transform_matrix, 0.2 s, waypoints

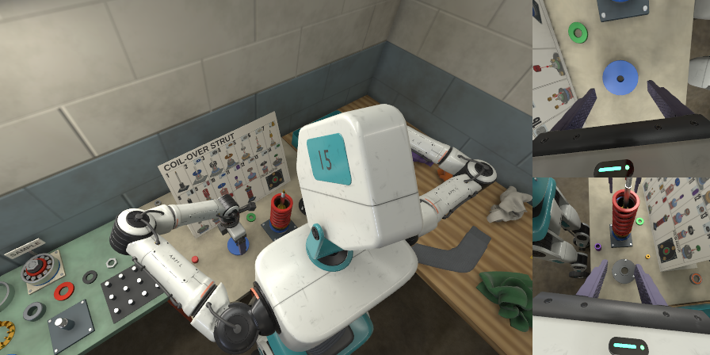R 357 -315 1031, 7 57 -82, 99 -12 0, 56. L 383 111 853, 0 -3 -100, -99 -10 0, 108. Base. Camera -60 246 1856, 52 -31 -80, -50 -87 2
right matrix: 0.099 0.993 0.069 0.357 0.816 -0.121 0.565 -0.315 0.569 0.001 -0.822 1.031; gripper: 0.056
left matrix: 0.101 -0.995 0.000 0.383 -0.995 -0.101 -0.026 0.111 0.026 0.002 -1.000 0.853; gripper: 0.108
base: 0.000 0.000 0.000

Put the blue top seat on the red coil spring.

right matrix: 0.091 0.994 0.061 0.357 0.822 -0.110 0.559 -0.315 0.562 0.000 -0.827 1.031
left matrix: 0.104 -0.995 0.002 0.384 -0.995 -0.104 -0.003 0.112 0.003 -0.002 -1.000 0.842
base: -0.001 0.000 0.000
